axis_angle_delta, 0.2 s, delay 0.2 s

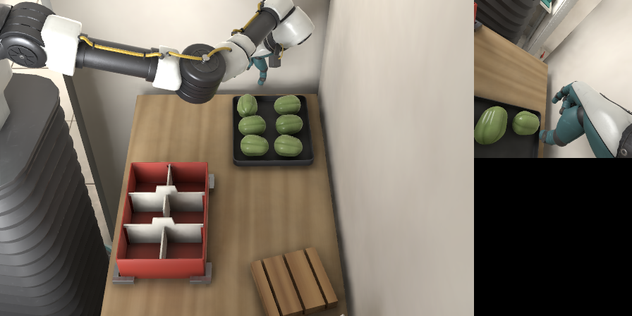R 337 -569 131, 11 6 -99, 19 98 8, 40, tips 15 9 125, 15 84 126, 6 43 74, -10 40 66, -22 39 60. Base. Camera -849 -698 1140, 66 9 -74, 13 -99 0

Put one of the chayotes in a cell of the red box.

position: -0.6 -0.1 -1.8; rotation: -0.37 -0.93 0.03 0.1; gripper: 4.0; thumb: 0.0 0.0 0.0; index: 0.0 0.0 0.0; middle: 0.0 0.0 0.0; ring: 0.0 0.0 -0.1; little: 0.0 0.0 0.0
base: 0.0 0.0 0.0
